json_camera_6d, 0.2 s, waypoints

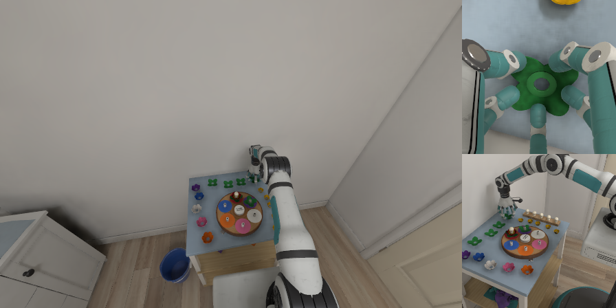R 178 178 1114, 9 79 60, -91 -19 38, 50, tips 0 -33 146, 29 -11 145, 19 26 146, -21 28 146, -27 -9 144. Base. Camera 873, 0 -77 -63
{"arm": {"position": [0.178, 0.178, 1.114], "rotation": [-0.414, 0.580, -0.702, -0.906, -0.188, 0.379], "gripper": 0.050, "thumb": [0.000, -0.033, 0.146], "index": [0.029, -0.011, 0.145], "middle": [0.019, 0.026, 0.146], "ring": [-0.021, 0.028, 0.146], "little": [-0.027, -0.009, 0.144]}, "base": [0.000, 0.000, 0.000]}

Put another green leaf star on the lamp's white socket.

{"arm": {"position": [0.176, 0.166, 1.086], "rotation": [-0.453, 0.567, -0.688, -0.887, -0.212, 0.410], "gripper": 0.035, "thumb": [0.000, -0.029, 0.145], "index": [0.025, -0.008, 0.144], "middle": [0.016, 0.022, 0.144], "ring": [-0.016, 0.022, 0.144], "little": [-0.026, -0.008, 0.144]}, "base": [0.000, 0.000, 0.000]}
